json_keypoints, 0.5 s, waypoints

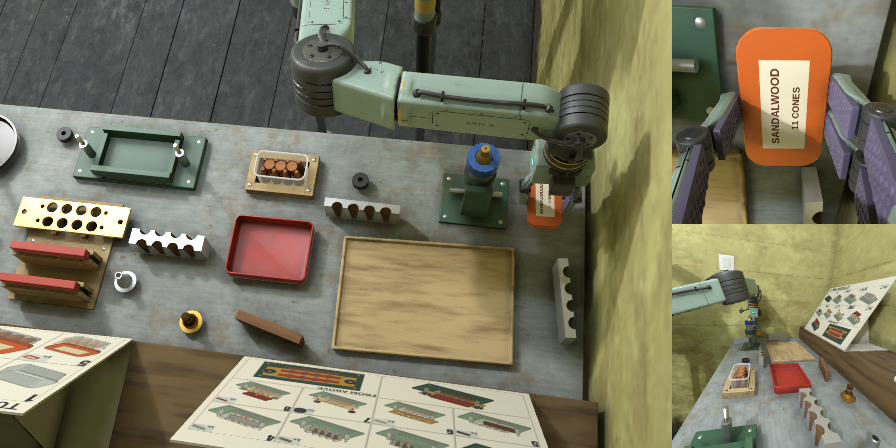R 594 416 65, 0 0 -100, -11 99 0, 56. Camera 1135 264 1130, -37 -15 -92, -21 97 -8
{"arm": {"points": [593.9, 415.9, 184.8, 598.2, 378.6, 64.6, 589.6, 454.0, 64.9]}}

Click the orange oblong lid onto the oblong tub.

{"arm": {"points": [675.4, 372.8, 247.9, 689.3, 342.8, 128.1, 662.1, 401.9, 127.8]}}
